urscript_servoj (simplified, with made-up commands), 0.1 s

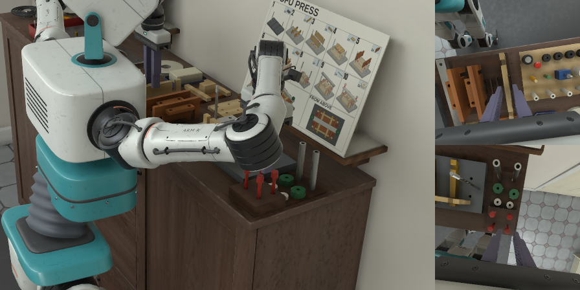R joints 128 61 -104 118 -65 99 -129, 361 -268 122, 0 0 -100, 9 -100 0, 30. L joints 139 72 -125 117 -72 95 46, 368 349 79, 0 -1 -100, -10 100 -1, 27. Torso joints 356. Base. Camera -438 -1458 913, 44 77 -46, 88 -48 5
right: servoj([2.2311, 1.0723, -1.8197, 2.0642, -1.1373, 1.7245, -2.2498])
right: rq_move(195)
left: servoj([2.4317, 1.2637, -2.1856, 2.0411, -1.2579, 1.6554, 0.8111])
left: rq_move(201)
set_torso([0.356])
set_base([0.000, 0.000, 0.0000])

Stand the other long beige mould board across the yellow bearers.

right: servoj([2.2323, 1.0722, -1.8191, 2.0635, -1.1361, 1.7258, -2.2499])
left: servoj([2.3856, 1.2793, -2.1760, 2.0664, -1.2992, 1.6283, 0.8239])
set_base([0.000, 0.000, 0.0001])
